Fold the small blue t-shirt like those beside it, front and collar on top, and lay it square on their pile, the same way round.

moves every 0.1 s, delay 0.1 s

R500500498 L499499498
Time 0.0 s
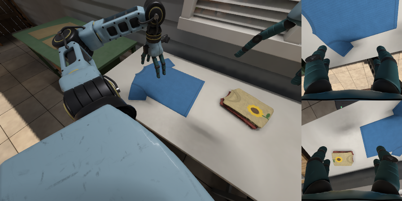C557 R573542305500600500439500579112t519434631i519566631m481566631r481434631e565507231 L500587356500600500561500421112t519566631i519434631m481434631r481566631e428551339 E552557

B502503501
B507510503
B513521507
B519531510
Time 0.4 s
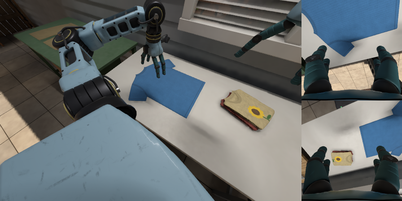C557 R573542306500600500439500579112t519434631i519566631m481566631r481434631e565508232 L500586357500600500561500421112t519566631i519434631m481434631r481566631e428552339 E552557

B525540513
B529547515
L499500501 B532552517
B533554518
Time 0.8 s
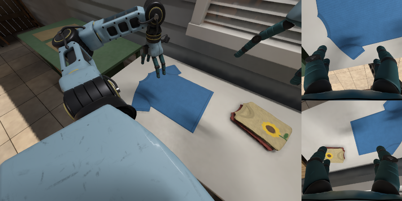C557 R573542305500600500439500579112t519434631i519566631m481566631r481434631e565508228 L500587357500600500561500421112t519566631i519434631m481434631r481566631e429551336 E552557

B533554518
B532553517
B530549516
B526543514
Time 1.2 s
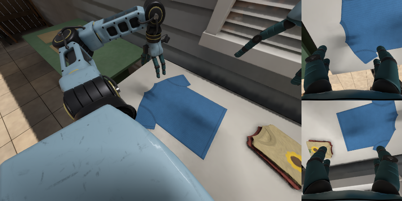C557 R573542305500600500439500579112t519434631i519566631m481566631r481434631e565507227 L500587356500600500561500421112t519566631i519434631m481434631r481566631e429551335 E552557

B522535512
B516526509
B510516505
R500499494
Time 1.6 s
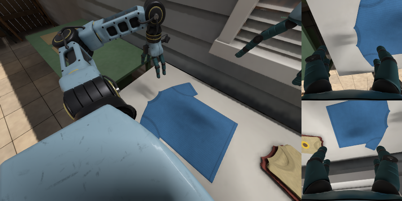C557 R573542304500600499439501579112t519434631i519566631m481566631r481434631e566507228 L500587355500600499561500421112t519566631i519434631m481434631r481566631e429551336 E552557

hold
hold
hold
hold
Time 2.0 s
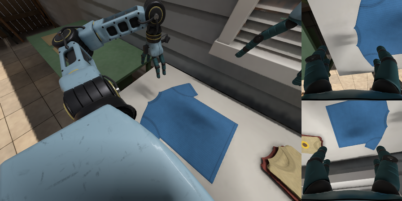C557 R573542305500600500439500579112t519434631i519566631m481566631r481434631e565507231 L500586356500600500561500421112t519566631i519434631m481434631r481566631e428551339 E552557

hold
hold
hold
hold
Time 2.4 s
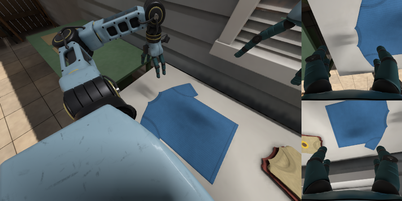C557 R573542305500600500439500579112t519434631i519566631m481566631r481434631e565507231 L500587356500600500561500421112t519566631i519434631m481434631r481566631e428551338 E552557

hold
hold
hold
E490499
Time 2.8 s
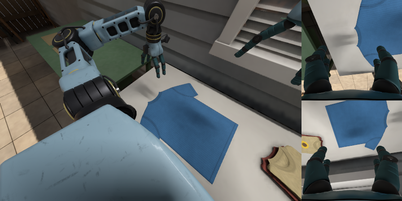C557 R573542305500600500439500579112t519434631i519566631m481566631r481434631e565507231 L500587357500600500561500421112t519566631i519434631m481434631r481566631e428551339 E552557

E465496
E432493
E400490
E381488
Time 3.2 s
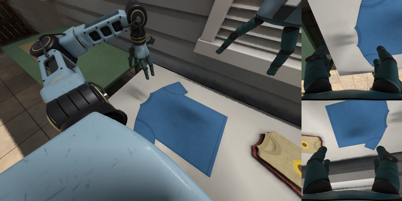C556 R559542317500600500426500567112t519434631i519566631m481566631r481434631e564508243 L478587355500600500574500433112t519566631i519434631m481434631r481566631e411552325 E542556

E378487
E393489
E424492
hold
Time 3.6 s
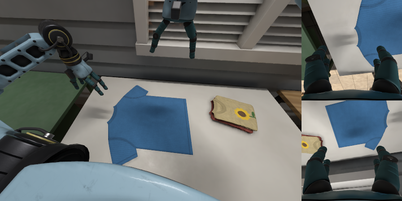C553 R511543335500600500403500524112t519434631i519566631m481566631r481434631e551508273 L421588330500600500597500476112t519566631i519434631m481434631r481566631e376553271 E514553

hold
hold
hold
hold
hold
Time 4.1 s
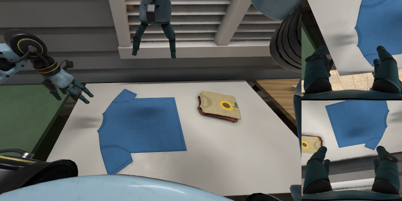C552 R500543336500600500401500514112t519434631i519566631m481566631r481434631e546509278 L412588322500600500599500486112t519566631i519434631m481434631r481566631e373553259 E508552

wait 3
Le500505502
Le500510502
R502500499t500508500i500492500m500492500r500508500 L501499499t500492500i500508500m500508500r500492500e502515506
R503503500500502500500t500512500i500488500m500488500r500512500 L503499501500498500500t500488500i500512500m500512500r500488500e503515509
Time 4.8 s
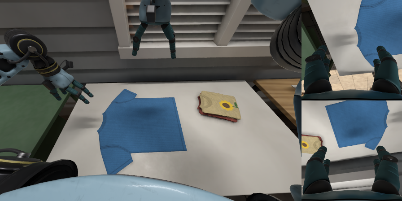C552 R500544336500600500401500514112t519434631i519566631m481566631r481434631e546509278 L412589322500600500599500486112t519566631i519434631m481434631r481566631e373554260 E508552

R505506501500504500500t500511500 L504499503500495500500t500488500i500512500m500512500r500488500e504515511
R508510503500506500500t500511499i500489499m500489499r500511499e508506507 L507500507500492500500t500489500i500511500m500511500r500489500e507519516
R510514505500508500500t500511500i500489500m500489500r500511500 L509500510500489500500t500489500i500511500m500511500r500489500e510521522
R513519508500511500500t500511500i500489500m500489500r500511500 L512501514500486500500t500489500i500511500m500511500r500489500e512521525
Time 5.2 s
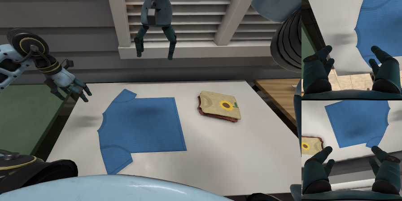C552 R502546337500600500402500518087t519449631i519552631m481552631r481448631e548509278 L413589324501600500600499492087t519551631i519448631m481448631r481552631e374559263 E508552

R514524510500514500500t500512500i500488500m500488500r500512500 L515501517500484501500t500489500i500511500m500511500r500489500e513517527
R517528511500515500500t500512500i500489500m500489500r500511500 L517503521500482501500t500489500i500511500m500511500r500489500e514511528
R518531512500516500500t500512500i500489500m500489500r500511500 L519504523501481501500t500489500i500511500m500511500r500489500e515509528
R520534513500516500500t500505500i500488500m500488500r500512500 L520505525501481501500t500495500i500511500m500511500r500489500e516507528
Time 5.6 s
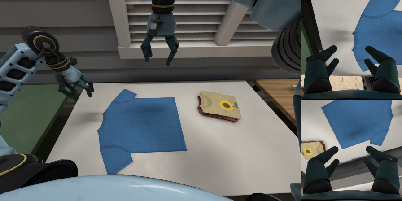C552 R506554341501600500405501533060t519463631i519539631m481539631r481461631e552511280 L417589330500600499599500510061t519538631i519460631m481460631r481540631e378565271 E508552

R520537514501515500500t500505500i500495500m500495500r500505500e516515511 L520507526501481500500t500495500i500505500m500505500r500495500e517506528
R521538514501515500500t500504500i500495500m500495500r500505500e517518512 L520509527501481500500t500496500i500505500m500505500r500495500e518504526
R520538514501515501500t500505499i500495499m500495499r500505499e515517511 L520511527501480500500t500495499i500505499m500505499r500495499e517502524
R520538513500516500500t500501500i500498500m500498500r500502500 L520512526501480500500t500498500i500502500m500502500r500498500e517500523
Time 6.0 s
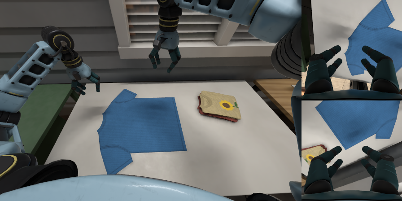C552 R512565346501600500413501549045t519470631i519532631m481532631r481468631e557515283 L423592339500600499595500531047t519531631i519468632m481468632r481532632e383567280 E508552

R519538512500516500500t500501500i500498500m500498500r500502500 L519513525501480500500i500501500m500501500r500499500e516498521
R518538511500516500500t500499500 L518514524501481500500e516497520
R517538511501515500500 L518515524501481500500e516497519
R517539511501515500500e510523511 L517516523501481500500e516497518
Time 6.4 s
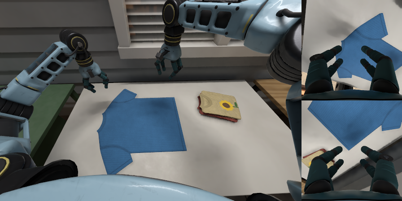C552 R518578350500600499423501564042t519471631i519529631m481529631r481471631e560520286 L429597347500600499586500552044t519530631i519469631m481469631r481531631e388567287 E508552

R516538510501515500500 L517517523501480500500e516497517
R516539509500516500500 L516518523501480500500e518501517
R515538508500516500500 L516519522501481500500
R514538507500516500500 L515519522501481500500
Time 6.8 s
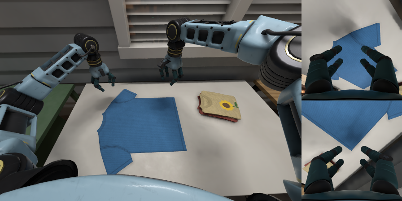C552 R523591354500600500435500576042t519471631i519529631m481529631r481471631e563526289 L434602355500600499572500569044t519530631i519469631m481469631r481531631e393566292 E508552

R513538507501515500500 L514520521501481500500
R513538506501515500500 L514520521501480500500
R512538506501515500500e504526507 L514521520501480500500
R512538505500516500500e502527507 L513521520501481500500
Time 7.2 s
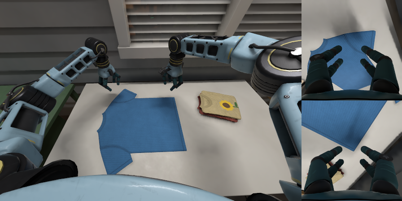C552 R527603357500600500449500586042t519471631i519529631m481529631r481471631e565532291 L439609363500600500555500583044t519530631i519469631m481469631r481531631e400568297 E508552

R511538504500516500500e500525506 L513522519501481500500
R511537504500516500500 L512524519501481500500
R509537503501515500500 L512527517500481500500
R509536503501515500500e500528504 L511529516501480501500
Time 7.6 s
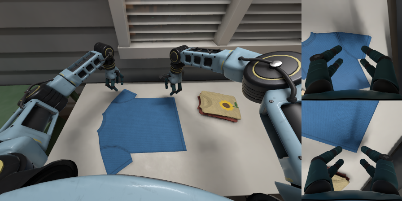C552 R530616359500600499465501594042t519471631i519529631m481529631r481471631e565540293 L443617369500600500536500593044t519530631i519469631m481469631r481531631e407570301 E508552

R508534502501515500500 L510530514501480501500
R507530501500516500500 L508528513501480501500
R506526501500515500500 L507526511501482500500
R504522500501514500500 L506522508501484500500
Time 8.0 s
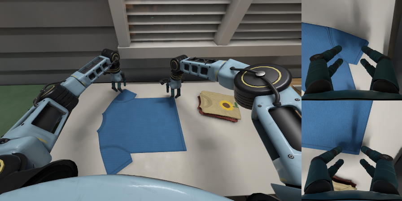C552 R532627360500600500482500598042t519471631i519529631m481529631r481471631e565548294 L446626374500600500514500599044t519530631i519469631m481469631r481531631e414573303 E508552

R503518499501511500500 L505518506501486500500
R503513499501509500500 L504514504501489500500
R502509499500506500500 L503509503500492500500
R502505499 L501505501
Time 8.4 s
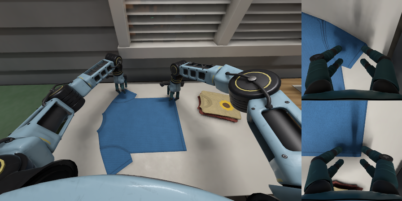C552 R533633360500600500494500600042t519471631i519529631m481529631r481471631e564552294 L447633377500600500499500600044t519530631i519469631m481469631r481531631e419575305 E508552

hold
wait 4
L501499498
R501499497 L501498497
hold
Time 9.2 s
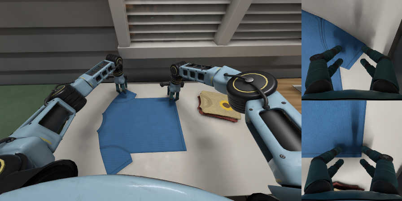C552 R533634360500600500496500600042t519471631i519529631m481529631r481471631e564553294 L447634377500600500497500600044t519530631i519469631m481469631r481531631e421575305 E508552

R501498497
hold
hold
hold
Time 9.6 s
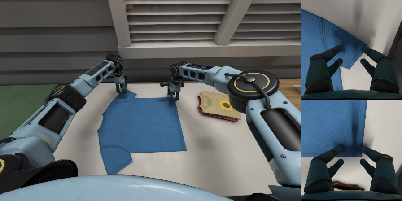C552 R533634360500600500496500600042t519471631i519529631m481529631r481471631e564553294 L447633377500600500497500600044t519530631i519469631m481469631r481531631e420575305 E508552

R501503499 L501503498
R502507500 L501507497
R501512500 L501511497
R501513499 L500513498
R501513499 L500513499
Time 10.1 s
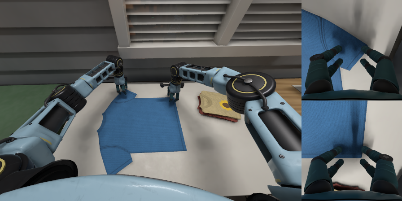C552 R534636360500600500496500600042t519471631i519529631m481529631r481471631e564554294 L447635377500600500497500600044t519530631i519469631m481469631r481531631e421576305 E508552

R501512498 L500512499
R501510498 L500510498
R501509498 L501508498
R501507499 L501506498
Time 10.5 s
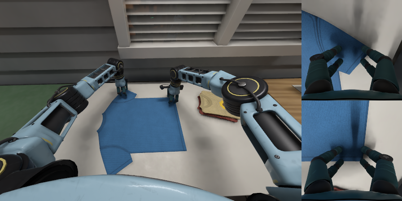C552 R534640360500600500496500600042t519471631i519529631m481529631r481471631e562557294 L447640377500600500497500600044t519530631i519469631m481469631r481531631e422577305 E508552

R500505499 L501504498
R500503498 L501503498
R500502498
hold
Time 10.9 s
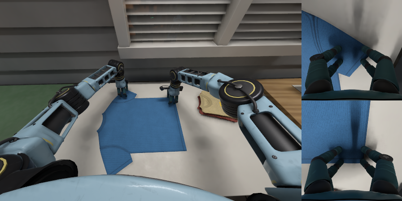C552 R534642360500600500496500600042t519471631i519529631m481529631r481471631e562559294 L447642377500600500497500600044t519530631i519469631m481469631r481531631e422578304 E508552

L500500499
hold
hold
hold
R501501498r500499500
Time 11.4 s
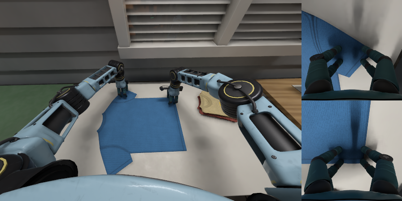C552 R534642361500600500496500600042t519471631i519529631m481529631r481471631e561559294 L447642377500600500497500600044t519530631i519469631m481469631r481530631e423578305 E508552

Rt500501501 L500500498r500499500
R501502498 L501501498
R501503498 L501502498
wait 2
L500501499i500501500m500501500
Rt500506500i500495500m500495500r500505500 Lt500494500i500505500m500506500r500494500
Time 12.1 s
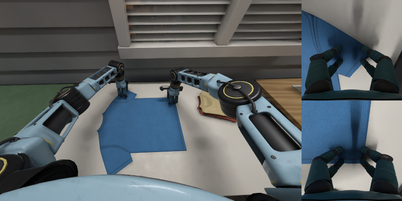C552 R534642361500600500496500600041t519472631i519529631m481529631r481471631e561560295 L447643377500600500497500600044t519530631i519470631m481470631r481530631e423578305 E508552

R500502497 L500501497
R500502496i500495500m500495500 L500501496i500505500
R501502496t500506500i500495500m500495500r500505500 L500501495t500494500i500506500m500506500r500494500
R501502496t500506500i500495500m500495500r500505500 L501501495t500494500i500506500m500506500r500494500
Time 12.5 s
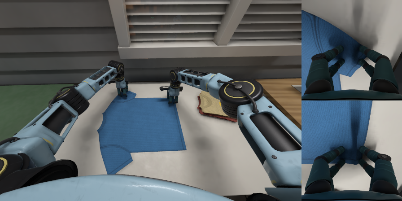C552 R534642360500600499496501600032t519476631i519525631m481525631r481475631e562559295 L447642377500600500497500600034t519524631i519474631m481474631r481526631e422578305 E508552

R501502495t500506500i500495500m500495500 L501501495t500494500i500506500m500506500
R501502495t500506500i500495500m500495500r500505500 L500501495t500494500i500506500m500506500r500495500
R501502495t500506500i500495500m500495500r500504500 L500501495t500494500i500506500m500506500r500495500
R501502495t500505500i500495500m500495500r500504500 L500501495t500494500i500506500m500506500r500495500
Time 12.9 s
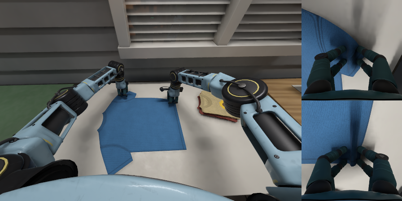C552 R534642359500600500496500600020t519483631i519519631m481519631r481481631e563558295 L447642376500600500497500600021t519517631i519480631m481480631r481520631e421579304 E508552

R501502495t500505500i500495500m500495500r500504500 L500501495t500494500i500506500m500506500r500495500
R501502496t500505500i500495500m500495500r500504501 L500501495t500494500i500506500m500506500r500495500
R501502496t500505500i500495500m500495500r500504501 L500501495t500494500i500506500m500506500r500495500
R501502495t500505500i500495500m500495500r500504501 L500501495t500494500i500506500m500506500r500495500
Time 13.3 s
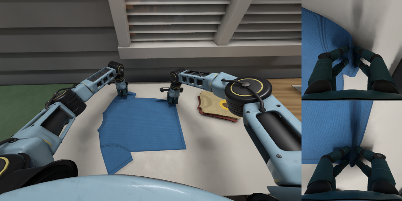C552 R534642358500600500496500600008t519489631i519514631m481514631r481486631e565557295 L447642374500600500497500600007t519510632i519487631m481487631r481514631e419579304 E508552

R501502495t500505500i500495500m500495500r500505500 L500501495t500494500i500506500m500506500r500495500
Rt500505500i500494500m500495500r500505500 Lt500494499i500506499m500506499r500495500
R501502497t500505500i500494500m500495500r500505500 Lt500495499i500507499m500506499r500495500
Ri500498499m500494500r500505500 Lt500498499i500503499m500507499r500494500
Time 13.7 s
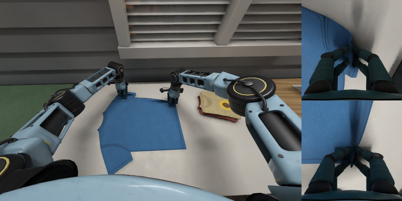C552 R534642357500600500496500600002t519493632i519511632m481510632r481490631e566556294 L447642373500600500497500600001t518506632i519489632m481491632r481510632e418579303 E508552

R501503498500500500500t500501499m500494499r500506499 Lr500493499
Rm500492499r500507499 Lt500495498i500505498m500504498r500496498
Rt500506497i500490496m500490496r500508497 Lt500485493i500519491m500518490r500482491
Rt500516492i500476488m500476487r500522488 Lt500477486i500532480m500531479r500469480
Rt500525485i500464477m500465475r500534476 Lt500471481i500540471m500538471r500462472
Rt500527482i500461472m500461470r500538471
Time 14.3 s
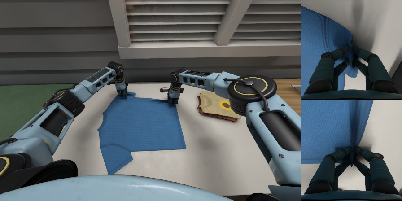C552 R534642357500600500496500600000t519495631i519511632m481508632r481491632e567556294 L447642373500600500497500600000t518506632i519490632m481492632r481509632e418579303 E508552

Rt500527483i500461472
hold
L501501498
R501502498 L501499498501500500500
R501500498501500501500 L501496498
R501498498502500501500 L500491498502500500500
R501496498503500501500 L500487496503500500500
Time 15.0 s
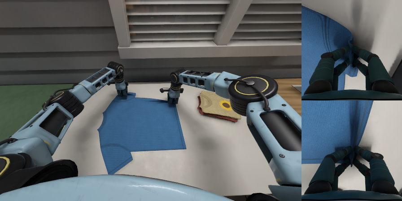C552 R534642356500600500496500600000t519495631i519511632m481508632r481491632e567556294 L448642373500600501497499600000t518506632i519490632m481493632r481509632e417579302 E508552

R501494497504500500500 L500483494504500500500
R501491496505500500500 L501480491505500500500
R501489495506500500500 L501476488505500501500
R501488494506500500500 L501474485506500501500
